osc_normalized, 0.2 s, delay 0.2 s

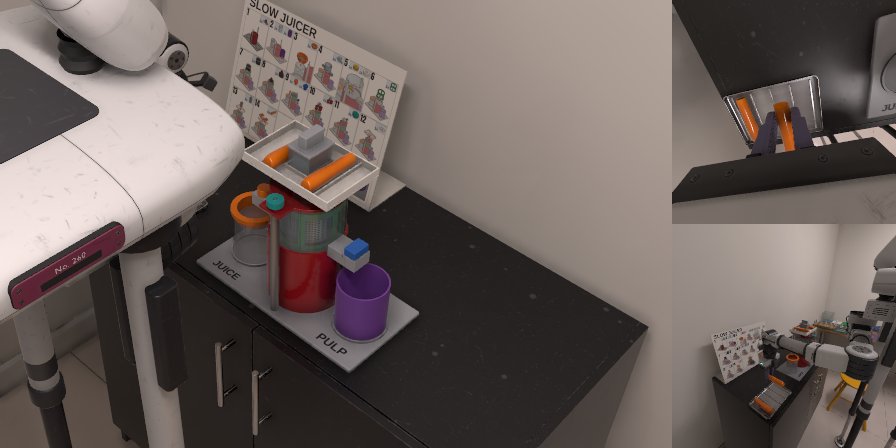R 574 360 113, 0 0 -100, -1 -100 0, 20. Base. Camera -380 -844 1267, 58 48 -66, 67 -74 5

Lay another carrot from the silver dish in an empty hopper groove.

[0.024, -0.212, 0.203, 0.000, 0.000, 0.000, 0.72, 0.000, 0.000, 0.000]
